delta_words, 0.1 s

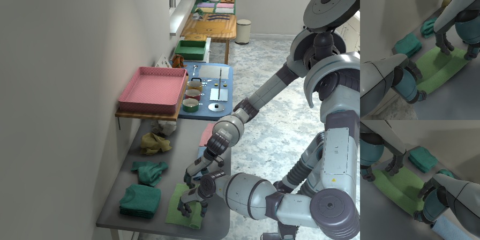R 83 1095 1062, 16 99 -3, -99 16 0, 42, tips 22 27 153, 30 90 154, 6 89 154. L 56 1097 902, 16 99 -4, 93 -16 -33, 42, tips 21 -27 153, 30 -89 155, 5 -89 155. Base. Camera 1892, -1 56 83, 100 1 0

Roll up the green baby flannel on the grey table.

R right 8 down 5 near 1 tipaway 1 tipleft 5 open 1t500500500i500500500m500500500 L right 8 down 5 near 1 tipaway 1 tipleft 5 open 1t500500500i500499500m500500500
